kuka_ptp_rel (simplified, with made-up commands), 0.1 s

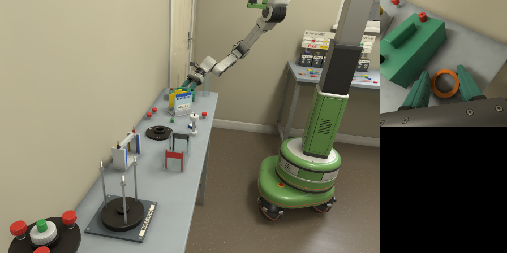R joints 53 45 -124 111 9 -35 -145, 759 265 19, 44 67 -60, 84 -55 1, 48. Torso joints 547. Base. Camera 312 1827 619, 22 -86 -46, -96 -28 5

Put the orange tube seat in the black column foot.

PTP_REL {A1 1.15, A2 1.15, A3 -0.40, A4 3.02, A5 -0.09, A6 -1.91, A7 0.88}
GRIP(40.6)
